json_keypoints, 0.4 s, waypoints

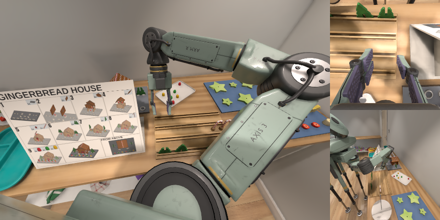R 527 97 980, -39 -14 -91, -34 94 0, 46. Base. Head 13 50. Camera 231 17 1343, 63 14 -77, 22 -98 0
{"arm": {"points": [573.3, 113.6, 1089.5, 538.2, 65.9, 980.0, 515.9, 128.3, 980.0]}, "base": [0.0, 0.0, 0.000], "head": [0.220, 0.872]}

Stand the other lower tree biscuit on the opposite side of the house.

{"arm": {"points": [447.5, 70.4, 1063.7, 405.8, 22.1, 956.8, 385.2, 85.1, 956.9]}, "base": [-0.1, -0.2, 0.000]}
